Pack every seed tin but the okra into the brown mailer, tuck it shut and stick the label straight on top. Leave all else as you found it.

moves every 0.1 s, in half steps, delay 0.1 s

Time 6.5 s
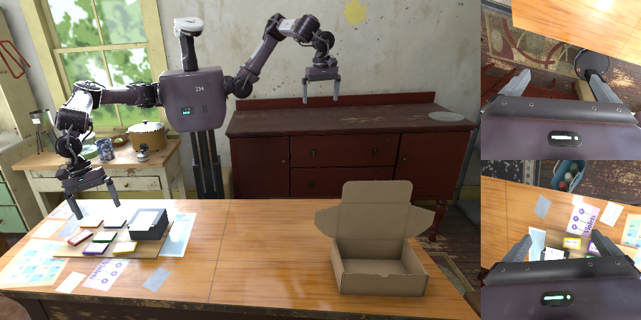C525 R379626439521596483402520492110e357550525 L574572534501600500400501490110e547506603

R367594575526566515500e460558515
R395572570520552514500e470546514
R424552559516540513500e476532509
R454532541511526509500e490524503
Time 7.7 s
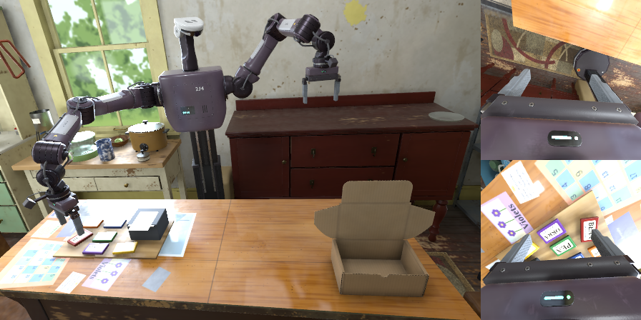C525 R342652458500600500417500555110e346563529 L574571534501600500400501490110e548506602

B511523515
B514531520
R508510488 B517537523
B519541526
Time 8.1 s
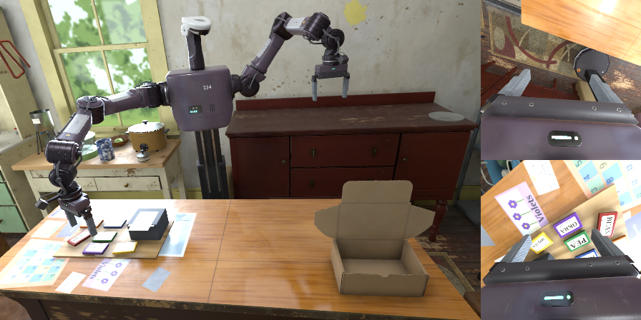C525 R363651451500600500414500550110e367564518 L591571539501600500401501485110e562506603

B522546529
B524553531
B525556535
B525558539
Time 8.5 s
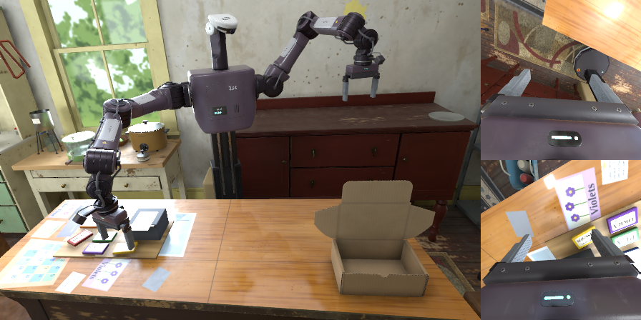C525 R402653434500600501409499542110e398564505 L621572542500600501403500476110e585505610

B526561541
B527563541
B528563541
B528563541
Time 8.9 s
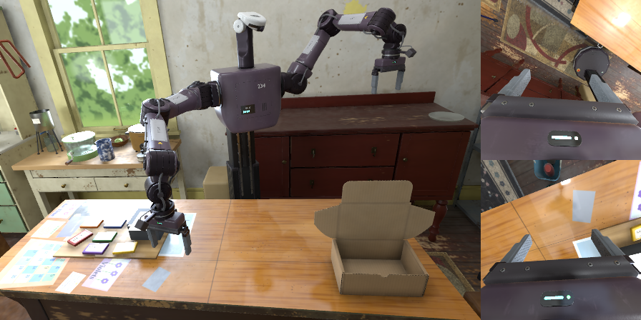C525 R452652423500600500405500531110e441564491 L655571557500600500407501464110e613505619

B527562540
B526560538
B525556536
B523551533
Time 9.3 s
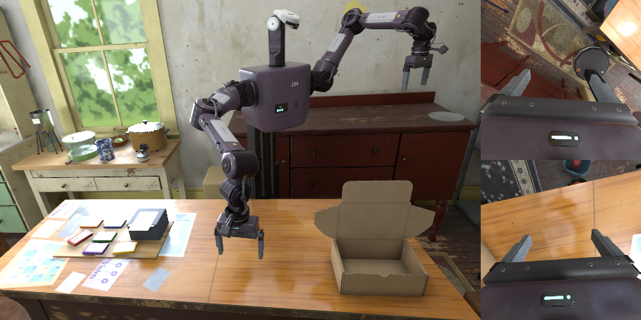C525 R503652417500600500402500519110e482564483 L690572575500600500412500453110e638505631

B521547531
B519541527
B516535523
B513528518
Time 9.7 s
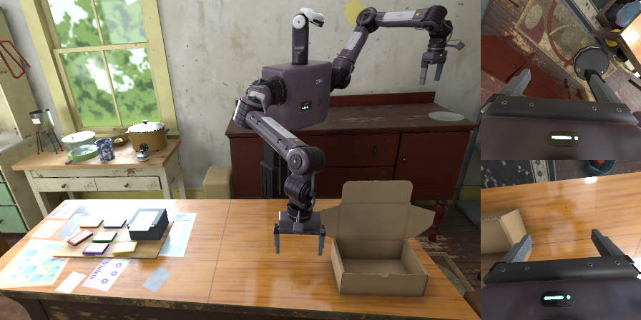C525 R542652416499600500401499510110e513564481 L713572590500600500416500445110e656505641

B510521513
B507514509
hold
hold
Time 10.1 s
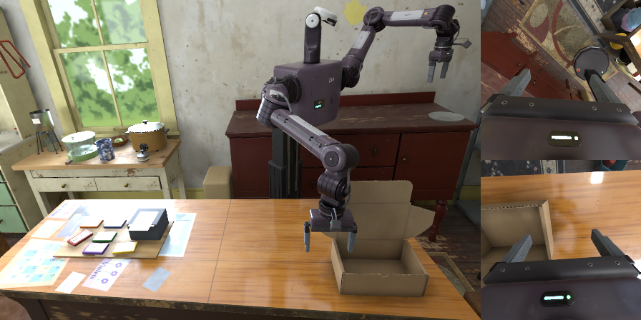C525 R558652417500600500400500506110e523564480 L722572598500600500418500442110e661505645

hold
R496502501
hold
hold
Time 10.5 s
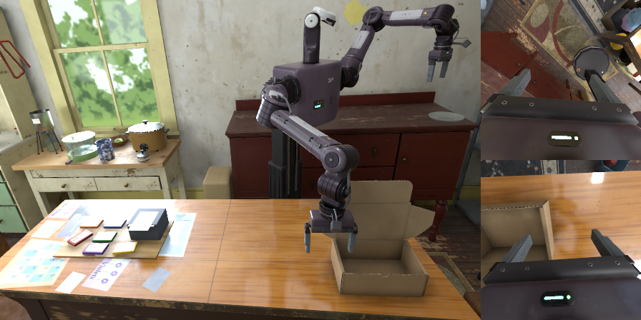C525 R556652417500600500400500507110e523564480 L721571597500600500418501442110e661505644

hold
hold
hold
hold
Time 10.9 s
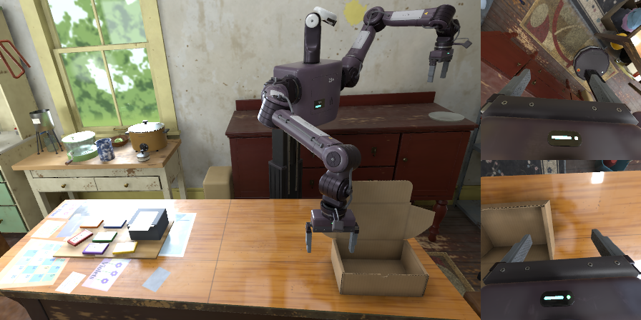C525 R557652417500600500400500506110e523564480 L722572597500600500418500442110e662505644

R519522505500502500460
R542542506500504500460
R541550508500504500460
R526546507
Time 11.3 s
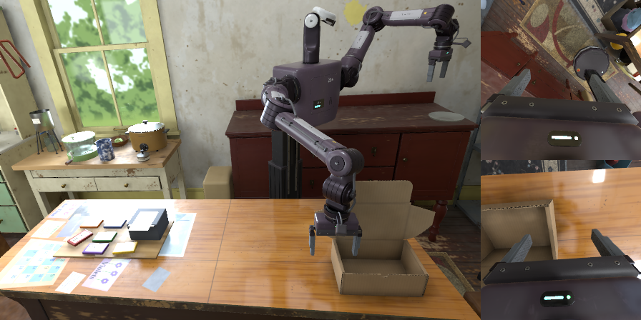C525 R562658417500600500400500508110e530568480 L721571597500600500418500442110e662505644

R511544504499500498500
R500540503499500498460
R497526503499500498460
R500510503499500498464
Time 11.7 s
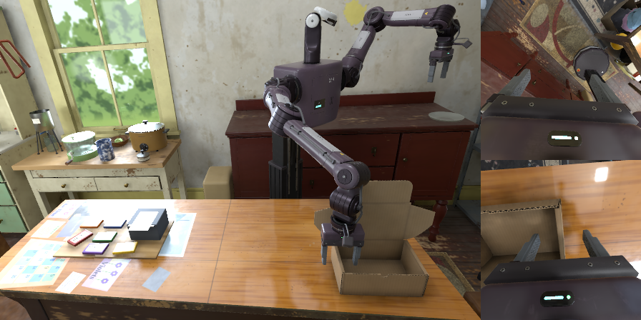C525 R565667418500600500400500509064e532573480 L722572597500600500418500442110e661505645

R498502501
hold
hold
R498500504500500500465
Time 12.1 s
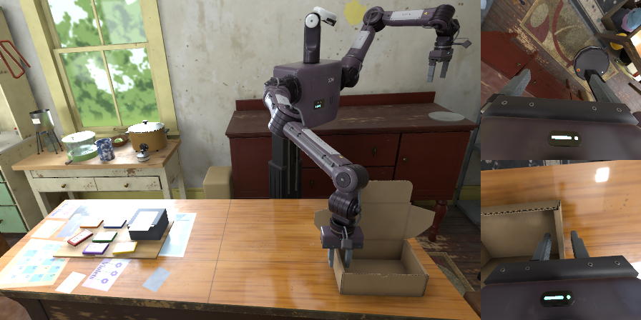C525 R565668417501600500400501509036e532573480 L722572597500600500418500442110e662505644

hold
hold
hold
hold
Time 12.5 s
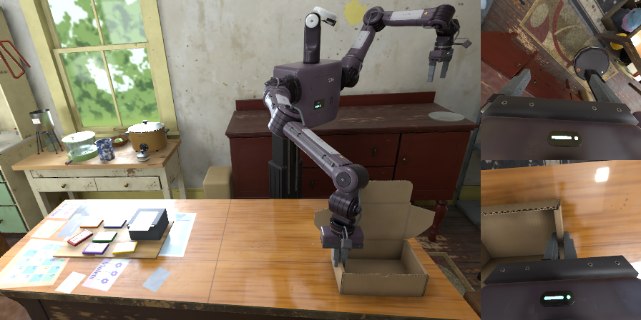C525 R565667418501600500400501509009e532573480 L722572597500600500418500442110e662505644

hold
hold
R498502504
R497502505
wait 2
R498502504
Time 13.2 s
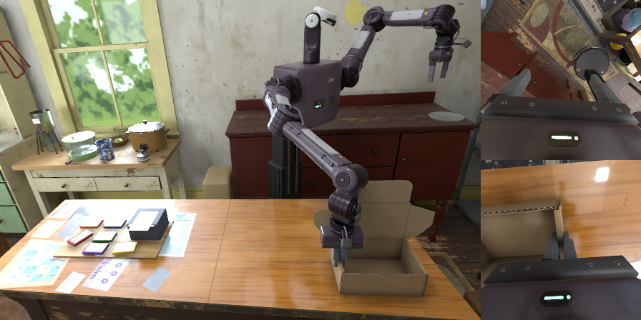C525 R565668418501600500400501509009e532573480 L722572597500600500418500442110e662505644

hold
R495500507
R486486520500508500500
R473474536500518500500
R454480557500528500500
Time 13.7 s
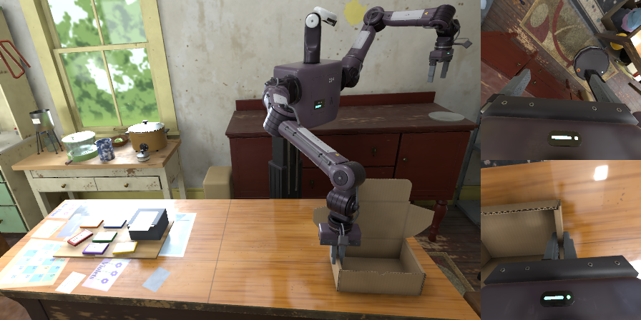C525 R563666420500600500401500514009e528571480 L722572597500600500418500442110e662505644

R439492577502538499500
R435498584502544499500
R439500586502544499500
R443502587502544499500
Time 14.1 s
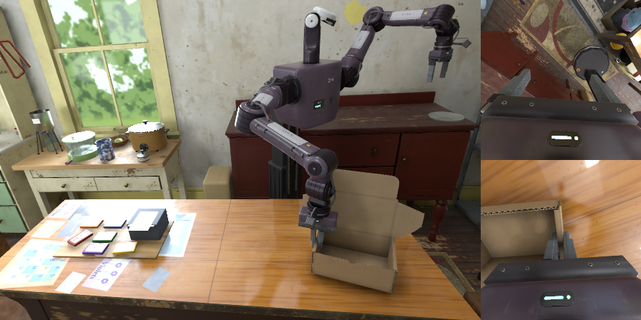C525 R549664439500600499411500546009e499569488 L721571597500600500418500442110e661505644

R446502588502546499500
R446502588502548499500
R447502589502550499500
R448502588500552500500
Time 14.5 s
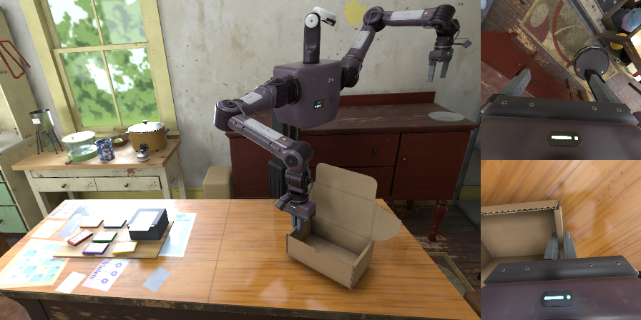C525 R538664455500600499430501572009e485569496 L721572597500600500418500442110e662505644

R452502585500552500500
R455500580502552499500
R459502576502552499500
R461502572502552499500e461496559 Le500498494
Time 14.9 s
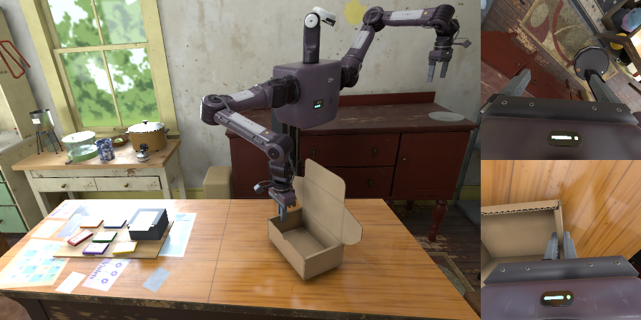C525 R527664475500600499469501595009e470566513 L721571597500600500418500442110e662505644

R462502566500552500500
R463502562500552500500
R462502561502552499500
R464502554500552500500
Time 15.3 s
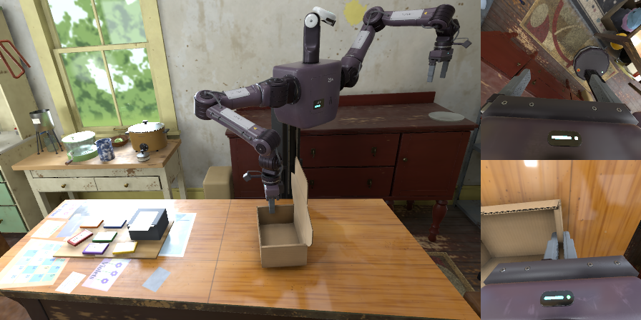C525 R518664489500600500509500600009e463565527 L721572597500600500418500442110e662505644

R465502545500552500500e479496559
R464500541500552500500e482498562
R461502538500552500500e485498563
R460502533500552500500
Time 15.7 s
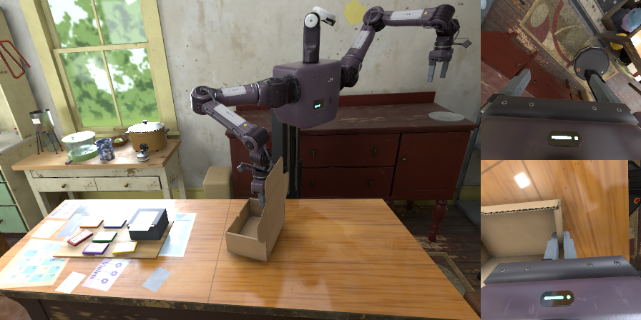C525 R510664498500600500547500588009e459564540 L721572597500600500418500442110e662505644

R459502526500552500500
R457502523500552500500
R453502519500552500500
R450500516498552501500e498500557
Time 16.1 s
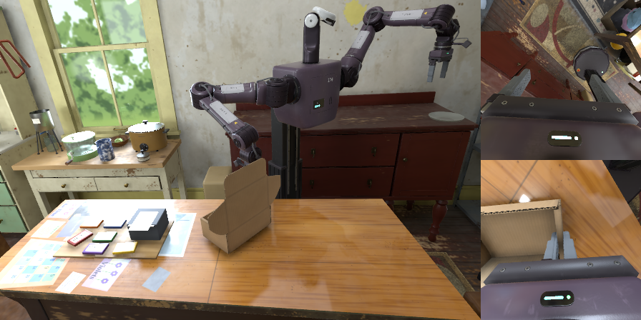C525 R501664503500600500578499562009e457562552 L721572597500600500418500442110e662505644

R451504513498548501500
R468516509498530501500
R488524505
R498518501
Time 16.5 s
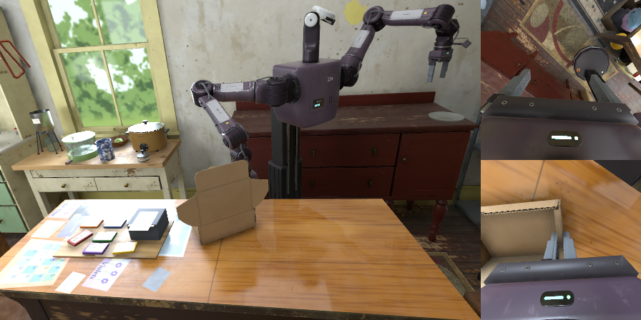C525 R494666505500600500591500542009e457562559 L721572597500600500418500442110e662505644

R500510500500500500527
hold
hold
hold
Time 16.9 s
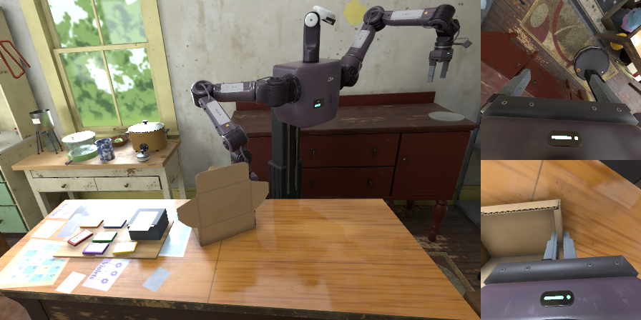C525 R494667504500600500591500542009e457563558 L722572597500600500418500442110e662505644

hold
L498502501
hold
hold
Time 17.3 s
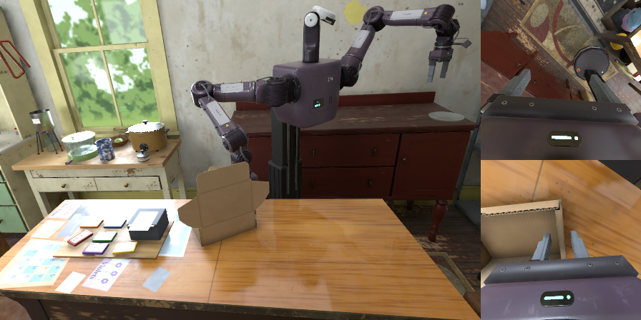C525 R494668505500600500591500542036e457563557 L721572597500600500418500442110e662505644

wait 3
R498504501
R500504500
hold
hold
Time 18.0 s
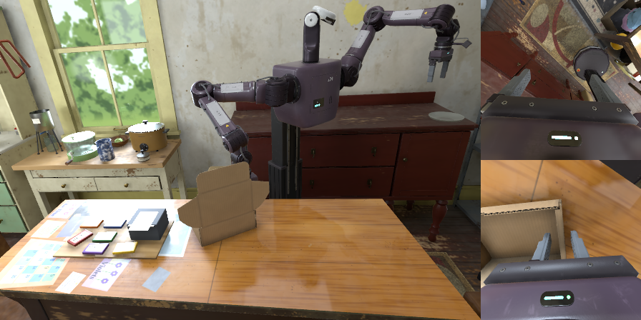C525 R494668504500600500591500542036e457563557 L721572597500600500418500442110e662505644

R498502501
hold
R498496501
R498462501
R498426504500500500530
R496412514e508444535
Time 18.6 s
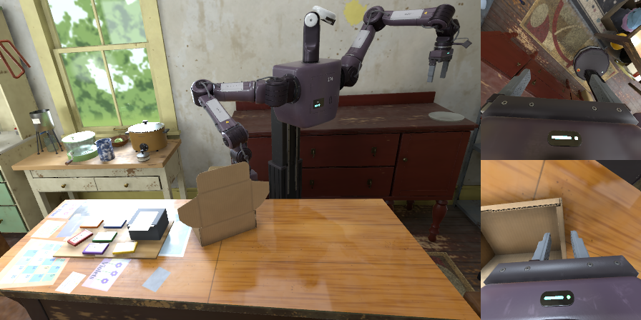C525 R494659504500600500591500542036e458560561 L721572597500600500418500442110e662505644

R491418521e514422535
R493450516e512444524
Re505478506
hold
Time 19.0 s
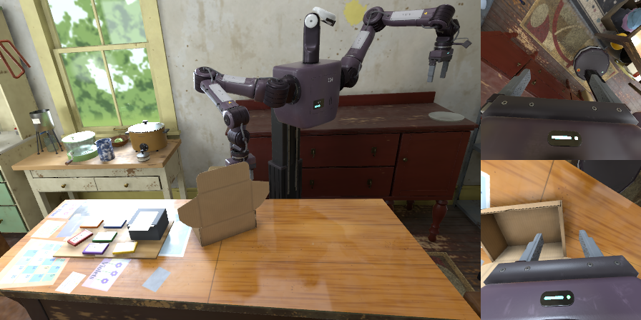C525 R493648507500600500591501542066e460549565 L722572598500600500418500442110e662505643

hold
hold
hold
hold
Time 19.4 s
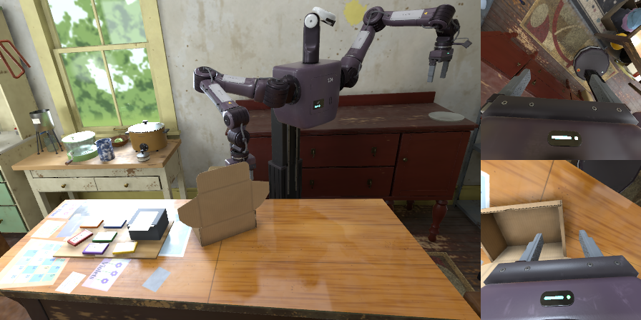C525 R493648507500600500591500542066e460549565 L721572597500600500418500442110e662505643

hold
B498497499
B494492498
B489486497
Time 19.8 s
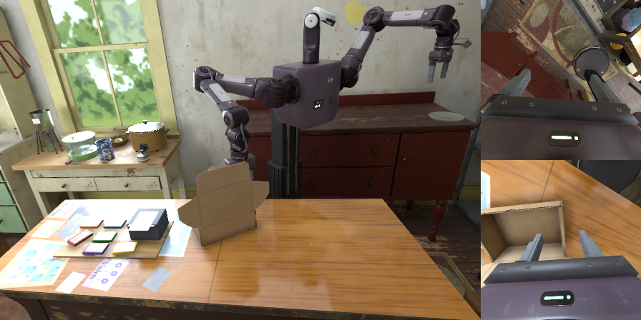C525 R492648507500600500591501542066e459549565 L721572597500600500418500442110e662505643

B485480496
R491504502 B480475494
B476470493
B473465492
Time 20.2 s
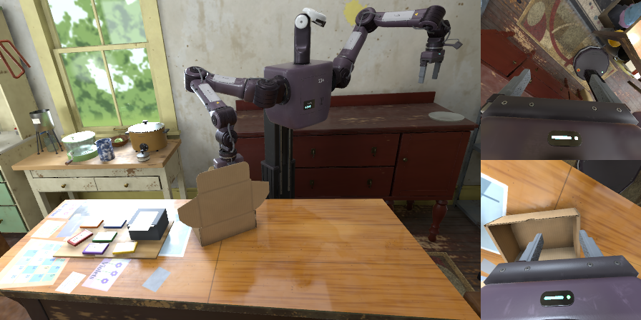C525 R476648509500600500592500540066e444549569 L706572595500600500417500444110e647505643

B470461491
B467457489
B464453488
B461450488
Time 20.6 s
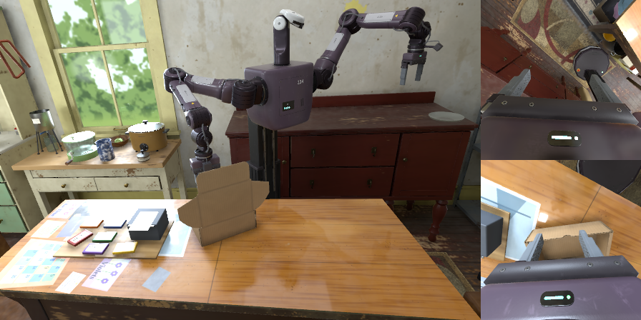C525 R454648512500600500593501538066e426549572 L686572592500600500416500446110e632505642

B459448488
B458446487
B457445487
B456444487
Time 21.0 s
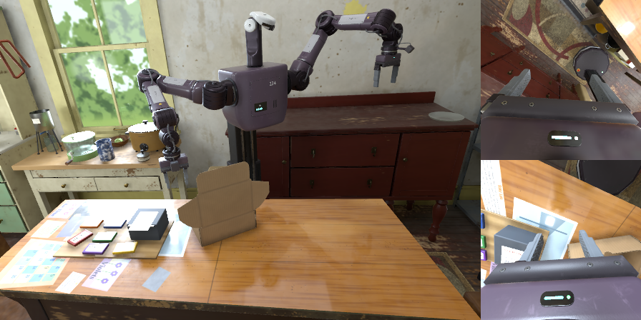C525 R416648520500600500594500534066e388549581 L652571589500600500414500450110e597505641

B455444486
B456444486
B458445487
B459447488
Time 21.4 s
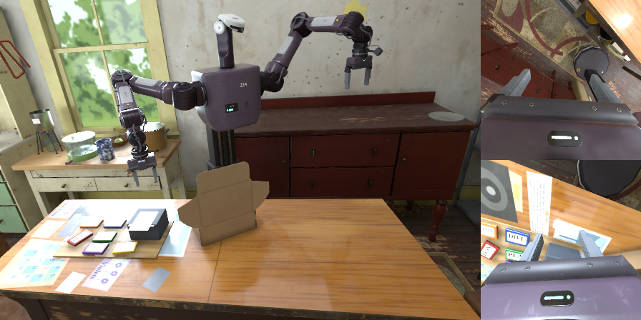C525 R382648528500600500595500530066e356549590 L620571587500600500412500453110e567505641

B460449488
B462452488
B464455489
B468459490
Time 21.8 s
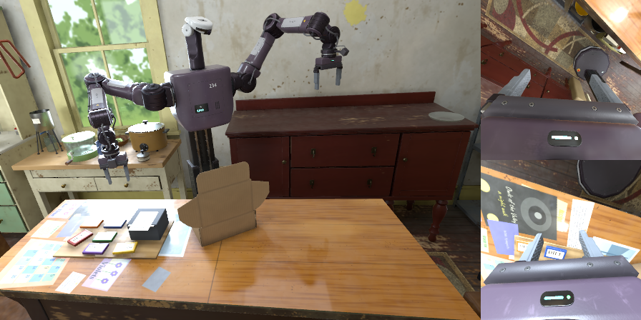C525 R353648536501600499596499527066e335550596 L592570588501600500410501456110e548506640

B471463491
B475467492
B479472494
B483477495
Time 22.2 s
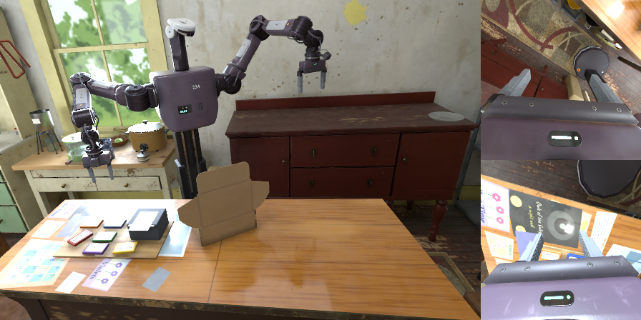C525 R333649540500600500597500524066e313550603 L574572586501600501409501459110e529506641

B487483496
B491489497
B495495498
hold
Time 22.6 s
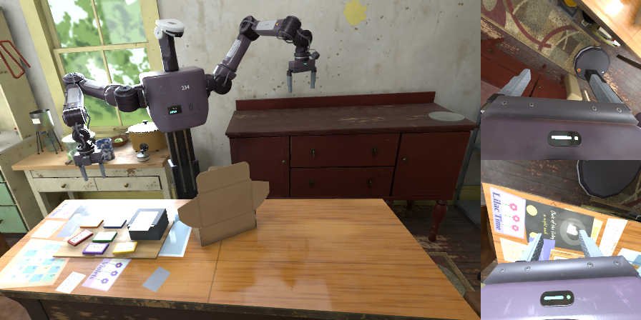C525 R324648545500600499597500523066e304549609 L566572588501600500409501460110e519506644

hold
hold
hold
hold
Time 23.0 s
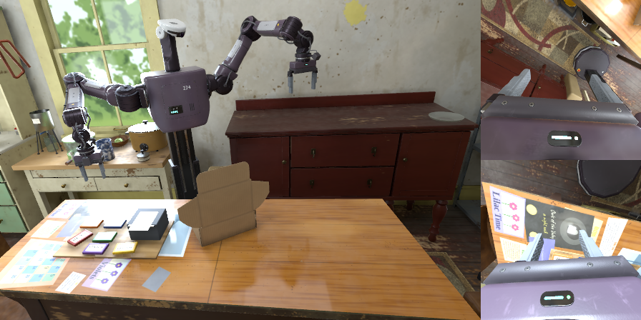C525 R324648544500600500597500523066e304549609 L566572587500600501408501460110e519506644

hold
hold
hold
hold
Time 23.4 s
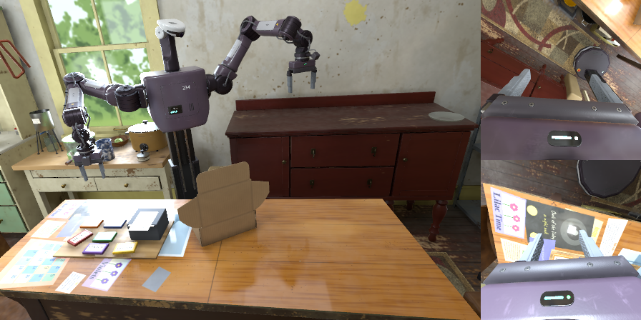C525 R324648545500600500597500523066e304549610 L566572587500600500408501460110e519506644

R503502497500496500500 L503502503
R505506478500476500500
R510508453500454500500
R512510437500446500500
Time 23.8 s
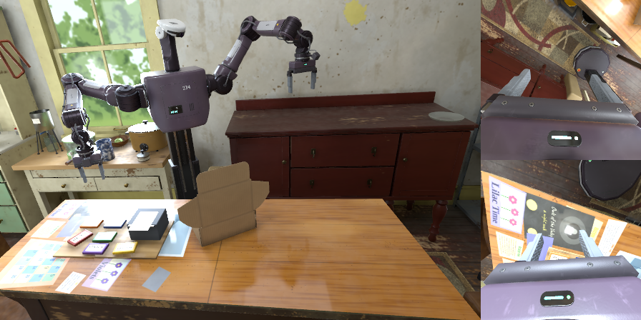C525 R325649539500600500592500540066e301550602 L566572588500600500408501460110e519506644

R514512436500444500500
R512512437500444500500e487520422
R512512440500444500500e491522427
R514510442498444501500e495520431
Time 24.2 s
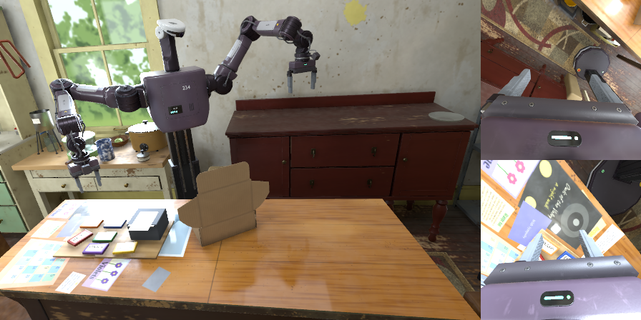C525 R327652524500600500566500575066e298553586 L566572587500600501408501460110e519506644

R514510442498444501500
R514512439500444500500
R512512437500444500500
R514512439499444498500
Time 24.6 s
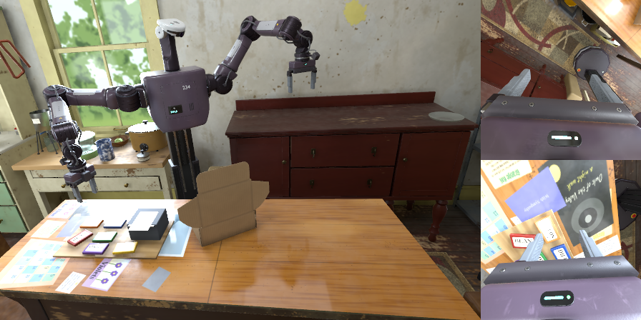C525 R329654510500600500529500596066e299557571 L566572588500600500408501460110e519506644

R512510446499448498500
R507506468498468501500
R504502492498490501500
hold
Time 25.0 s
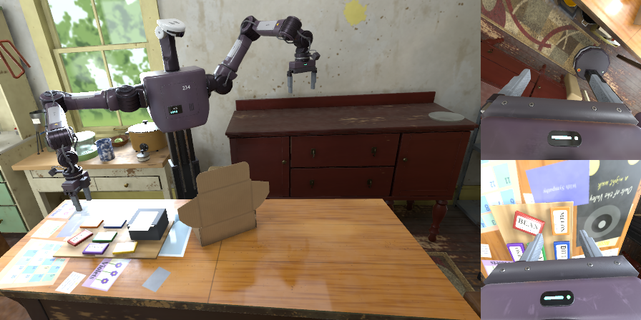C525 R330656502500600500504500600066e300560564 L566572587500600501408501460110e519506645

hold
hold
R504500502
R507500502
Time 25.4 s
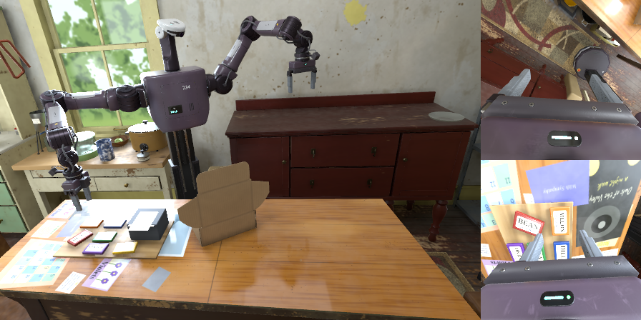C525 R330656502500600500504500600066e300560564 L566572588500600500408501460110e519506645

R507498502
hold
hold
R504500505
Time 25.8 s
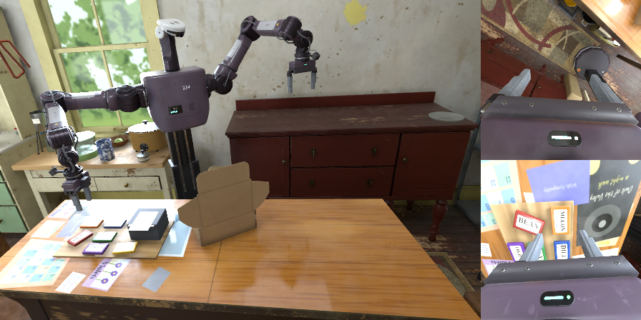C525 R331655502500600500504500600066e300560564 L566572588500600500408501460110e519506645

hold
R498512504500502500497
R485542504500506500500
R479568502500508500500
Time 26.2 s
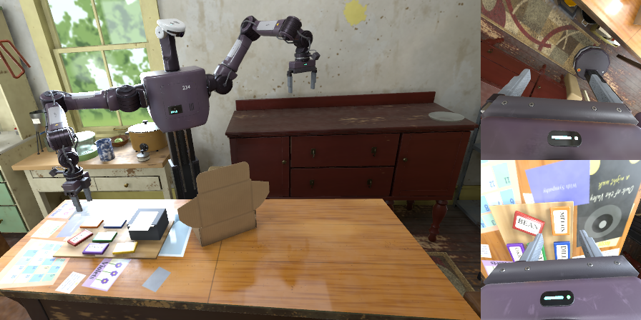C525 R330658502500600500506500600066e300560564 L566572588500600500408501460110e519506645

R488580502500506500500
R498578504
R501568504
R504548505
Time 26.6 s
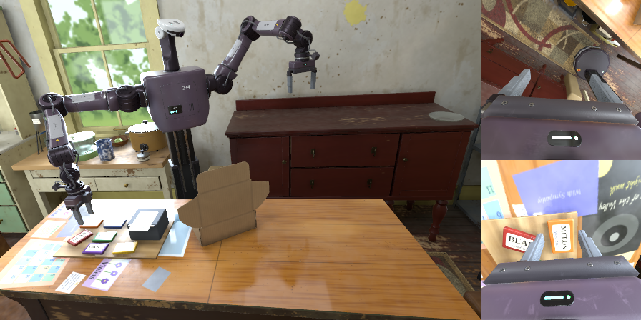C525 R327676502500600500509500600063e302563557 L566572587500600501408501460110e519506645

R504524505
R503508503
hold
hold
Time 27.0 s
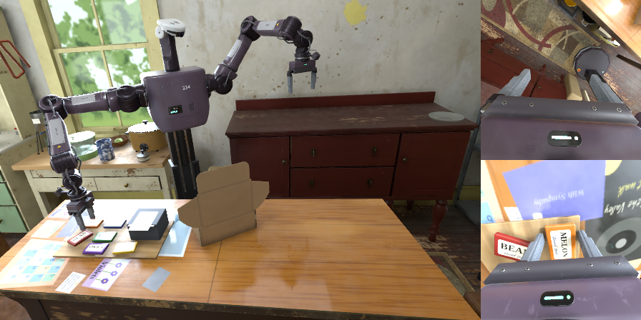C525 R327680502500600500509500600063e303564556 L566572588500600500408501460110e519506645

R503500503500500500460
R503500503500500500460
R503500503500500500460
hold
R503500503500500500460
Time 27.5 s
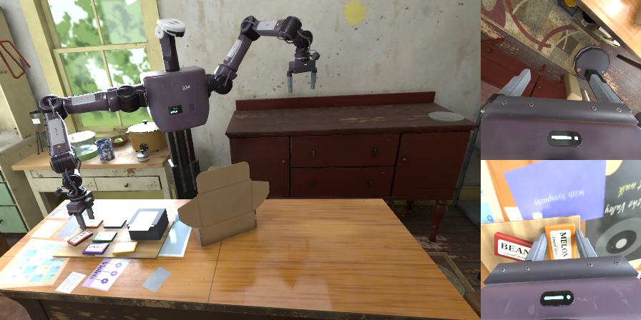C525 R327680502500600500509500600052e303564556 L566572587500600501408501460110e519506645

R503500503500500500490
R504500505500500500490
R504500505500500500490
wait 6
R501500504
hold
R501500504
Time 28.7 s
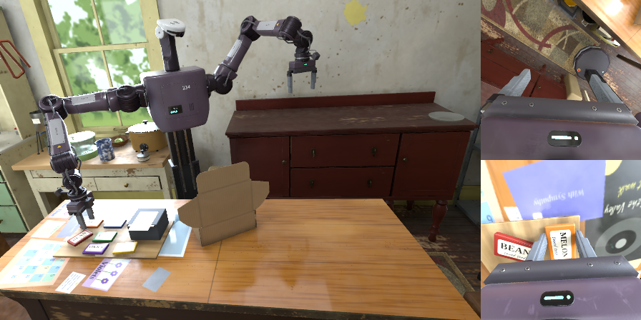C525 R327680502500600500509500600051e303564556 L566572587500600500408501460110e519506645

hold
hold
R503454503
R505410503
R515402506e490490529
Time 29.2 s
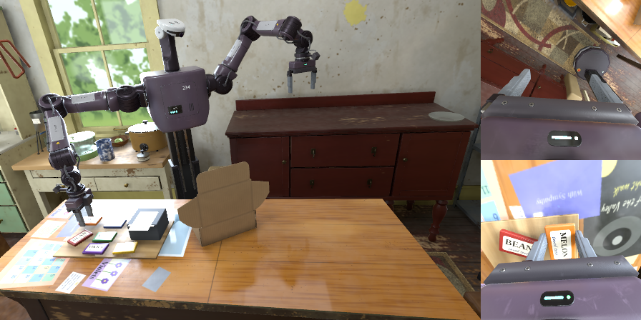C525 R327673502500600500509500600051e302563558 L566572587500600501408501460110e519506645

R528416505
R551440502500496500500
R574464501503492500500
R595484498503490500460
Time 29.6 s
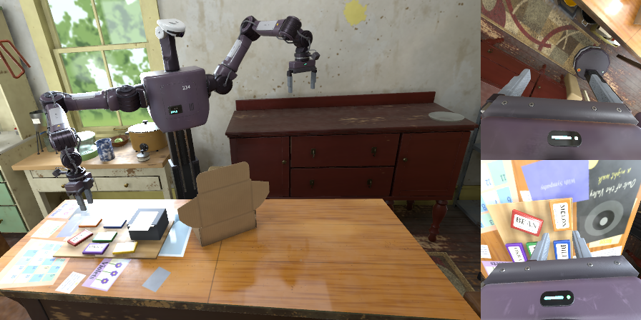C525 R337656502500600500506500600041e301562560 L566572588500600500408501460110e519506644

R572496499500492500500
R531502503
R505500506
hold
